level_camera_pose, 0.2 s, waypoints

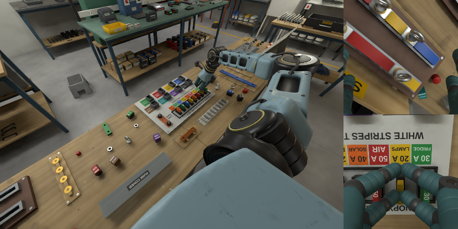R 171 500 623, -17 97 17, 71 0 70, 0, tips 19 -6 130, 19 7 130, -19 5 129, -19 -7 130. L -482 365 -153, 0 100 0, 4 0 100, 112, tips 19 66 131, 19 -66 131, -19 -66 131, -19 66 131. Base. Head -45 51. Camera 1448, 0 77 63, 100 0 0
R543625406483597517571500570000t500500500i500500500m500500500r500500500 L379591212500600500504500600112t500500500i500500500m500500500r500500500 B500500500 E500500

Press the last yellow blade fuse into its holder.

R542630406483597517571500570000t500502499i500497499m500498500r500503499
